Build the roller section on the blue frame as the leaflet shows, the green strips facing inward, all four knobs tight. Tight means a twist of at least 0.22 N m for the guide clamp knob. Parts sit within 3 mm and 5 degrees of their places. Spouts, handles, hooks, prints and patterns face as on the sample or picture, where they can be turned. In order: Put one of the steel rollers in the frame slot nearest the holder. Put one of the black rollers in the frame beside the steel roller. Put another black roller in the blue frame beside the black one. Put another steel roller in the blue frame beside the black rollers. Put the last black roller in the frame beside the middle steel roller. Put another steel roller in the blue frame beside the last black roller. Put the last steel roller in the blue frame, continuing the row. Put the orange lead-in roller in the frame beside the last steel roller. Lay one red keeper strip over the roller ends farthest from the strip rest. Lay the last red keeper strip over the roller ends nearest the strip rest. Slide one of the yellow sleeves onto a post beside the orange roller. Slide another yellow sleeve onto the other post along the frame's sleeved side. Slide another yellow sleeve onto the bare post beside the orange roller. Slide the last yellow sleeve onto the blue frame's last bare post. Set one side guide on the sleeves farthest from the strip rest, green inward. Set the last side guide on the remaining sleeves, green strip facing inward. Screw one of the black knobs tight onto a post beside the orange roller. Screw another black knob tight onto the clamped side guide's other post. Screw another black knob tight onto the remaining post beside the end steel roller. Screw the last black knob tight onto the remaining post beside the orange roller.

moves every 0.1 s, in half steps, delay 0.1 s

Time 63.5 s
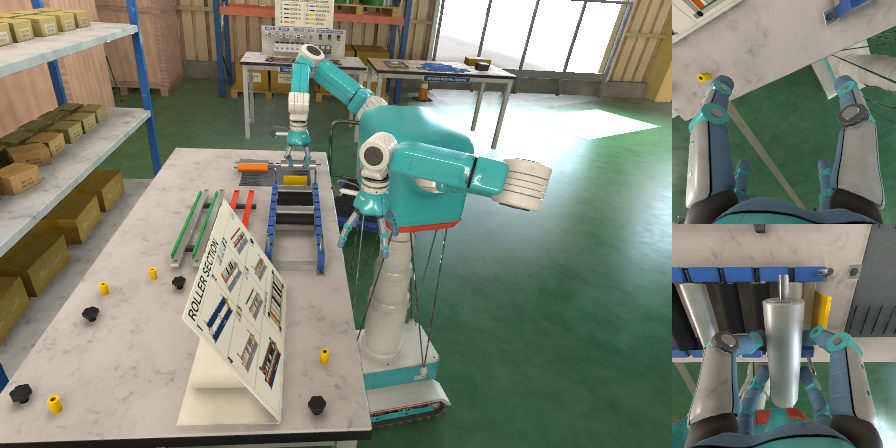C529 R477644610500600500565500576050t500469623i531500622m500532623r469500622e481567682 L529631470500600500457500590126t500573623i573500623m500427623r427500623e598582447

R507496391e473498391
R505496392e481502394
R505496392e488506395
R507496391e497508395
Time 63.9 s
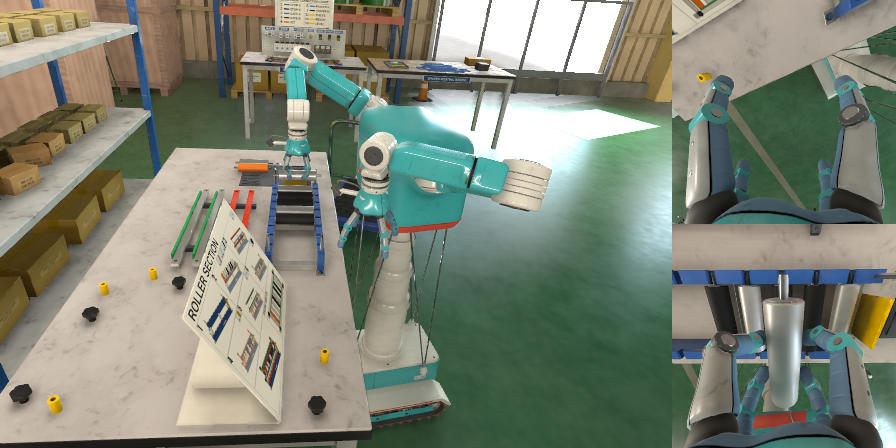C529 R478644587500600500566500576050t500469623i531500622m500532623r469500622e475567658 L529631470500600500457500590126t500573623i573500623m500427623r427500623e598582447

R507496391e502512395
R505498392e508518398
R505510395e511528401
R505526401e515536405
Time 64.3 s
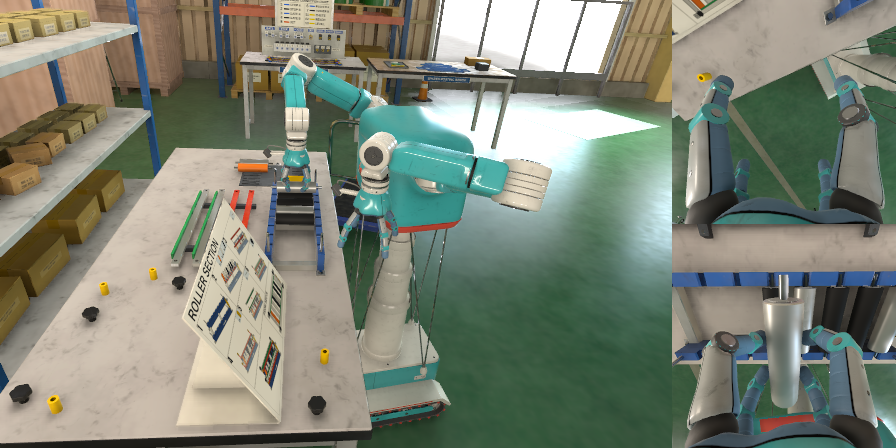C529 R478644563500600501566500576050t500469623i531500622m500532623r469500622e475569635 L529631470500600500457500590126t500573623i573500623m500427623r427500623e598582447

R504550422e511546421
R501568448e505550443
R501566473e500544466
R501552490e498530482
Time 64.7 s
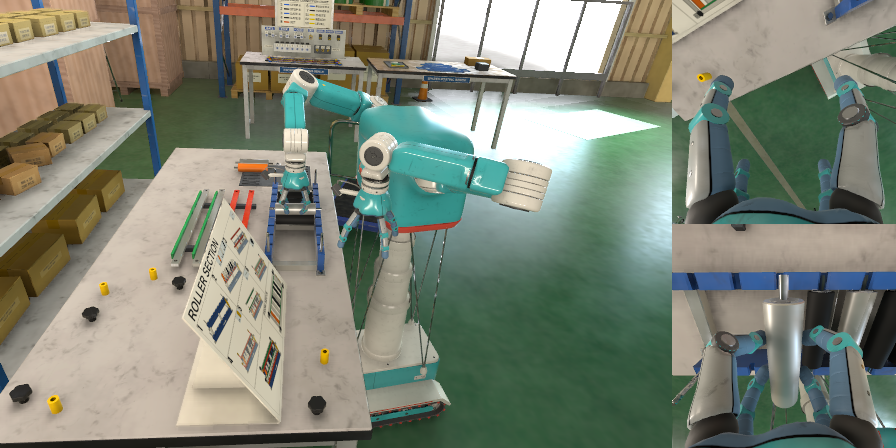C529 R479657548500600500565500576050t500469623i531500622m500532623r469500622e477579618 L529631469500600501457500590126t500573623i573500623m500427623r427500623e598582447

R501526499
R501506501
hold
hold
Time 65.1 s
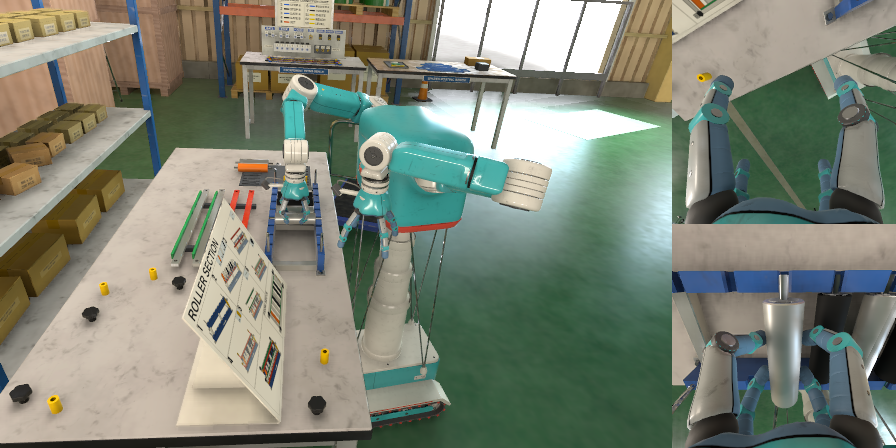C529 R479662548500600500565500576050t500469623i531500622m500532623r469500622e477583615 L529631469500600501457500590126t500573623i573500623m500427623r427500623e598582447

R499506501
R499518501
R500524503
R501524501
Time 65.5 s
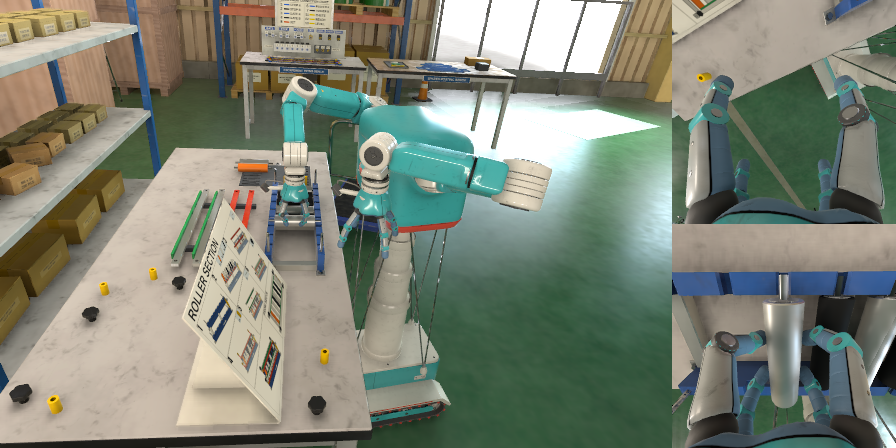C529 R479665548500600500565500576050t500469623i531500622m500532623r469500622e477584615 L529631469500600501457500590126t500573623i573500623m500427623r427500623e598582447

R503522500
R501520499
R500510500
R501502501
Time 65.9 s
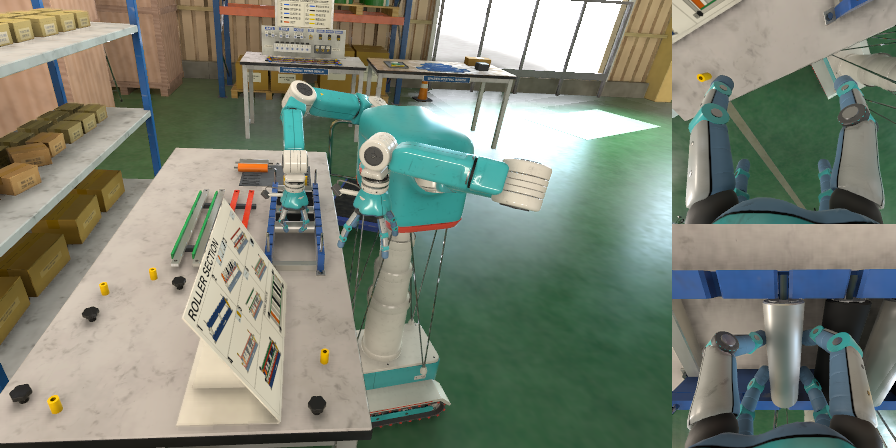C529 R479671548500600500565500576049t500469623i531500622m500532623r469500622e477587614 L529631469500600501457500590126t500573623i573500623m500427623r427500623e598582447

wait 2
Rt500508497i488500496m501487496r512500496
Rt500503499i496500499m500496499r504500499
Rt500499500i501500500m500501500r499500500
Rt500498500i502500500m500502500r498500500
Rt500497500i503500500m500503500r497500500
Rt500497500i503500500m500503500r497500500
hold
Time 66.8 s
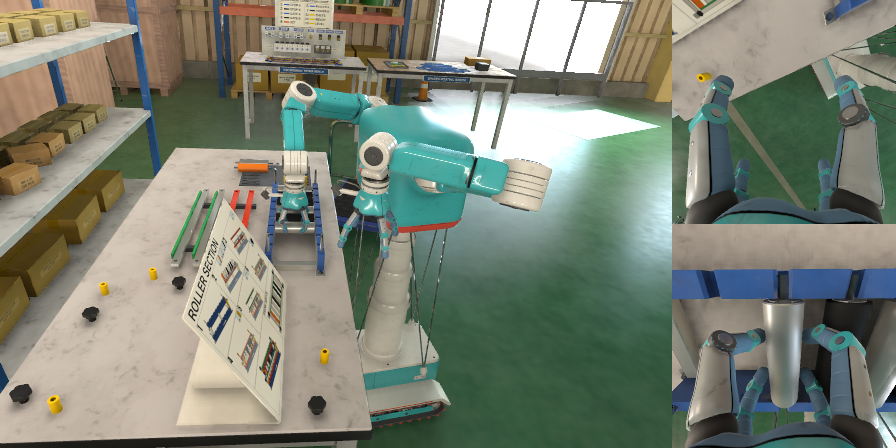C529 R479671548500600500565500576057t500465623i535500623m500535623r466500623e477588614 L529631469500600501457500590126t500573623i573500623m500427623r427500623e598582447

Rm500501500
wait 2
R501470501
R500440506
R500420525r499500500
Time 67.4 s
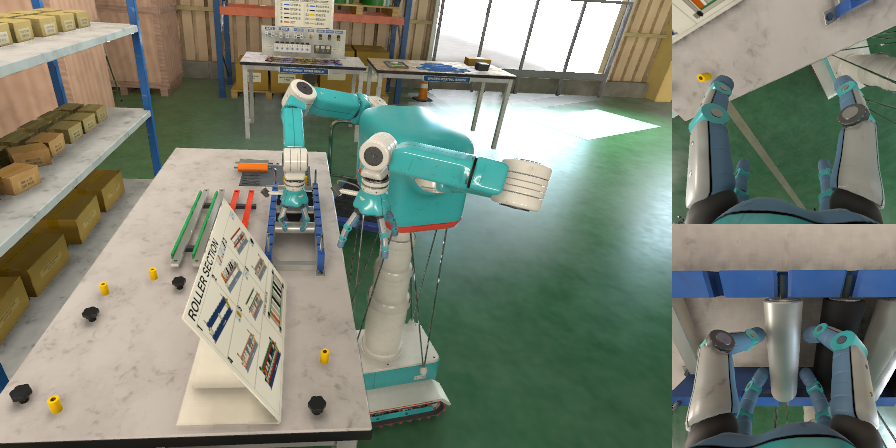C529 R479667548500600500565500576058t500464623i536500623m500536623r465500623e477587614 L529631469500600501457500590126t500573623i573500623m500427623r427500623e598582447

R500412548t500499500i501500500m500501500
R499412564
R499416572r499500500
R499424581
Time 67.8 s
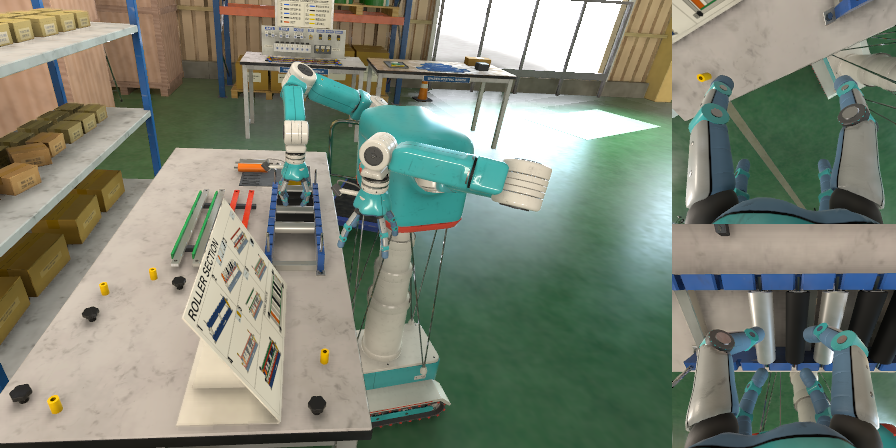C529 R478649559499600500565501576060t500463623i536500623m500536623r464500623e476575625 L529631470500600501457499590126t500573623i573500623m500427623r427500623e598582447

R498432588
R495448596
R495464602
R496478606i501500501e512482605
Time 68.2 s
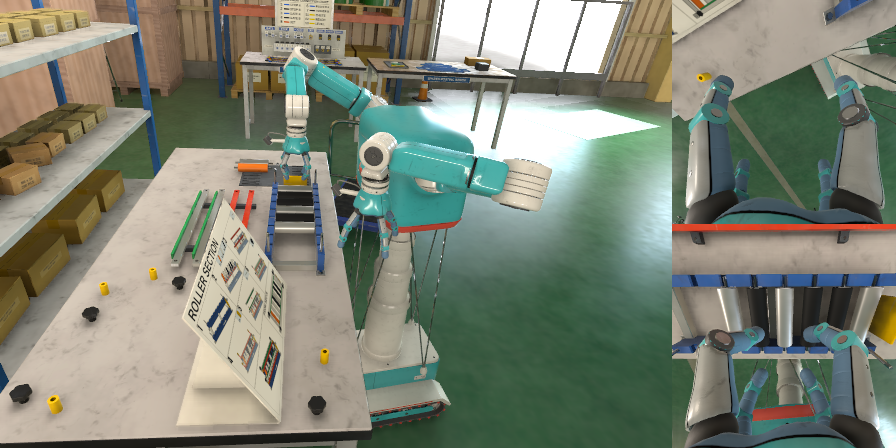C529 R477636578499600500565501576060t500463623i536500623m500537623r463500623e475565645 L529631469500600501457499590126t500573623i573500623m500427623r427500623e598582447

R498488607e516488606
R496496609e519500606
R495504610e523510607
R495512610e530516606
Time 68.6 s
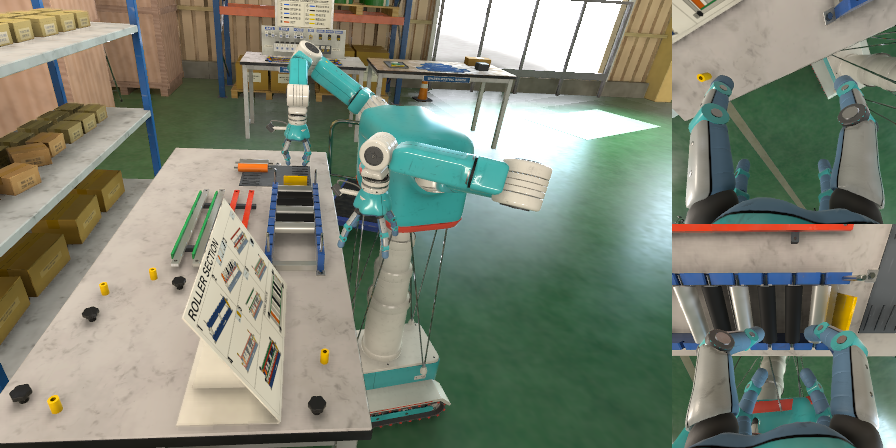C529 R476635601499600500565501576060t500463623i538500623m500537623r463500623e478563668 L529631470500600501457499590126t500573623i573500623m500427623r427500623e598582447

R495514608
R495516608
R496516609
R496516609
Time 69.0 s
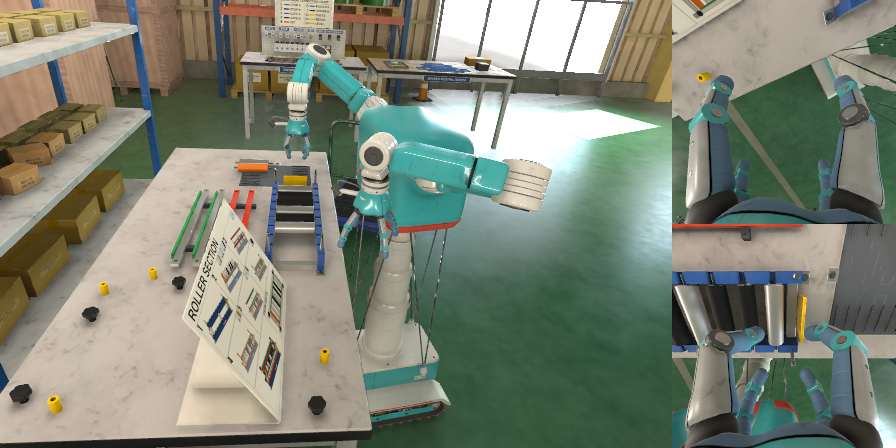C529 R475638624500600500565500576060t500463623i538500624m500537623r463500623e486568691 L529631469500600501457499590126t500573623i573500623m500427623r427500623e598582447

R495516608
R495516608
R495516608
R496516609
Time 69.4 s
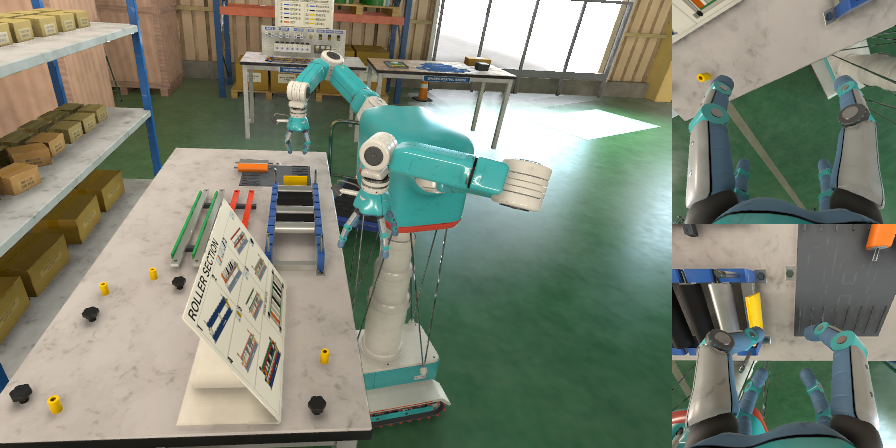C529 R474642647500600500565500576060t500463623i538500624m500537623r463500623e501575711 L529631470500600501457499590126t500573623i573500623m500427623r427500623e598582447

R496516609
R496516609
R495516608
R495516608
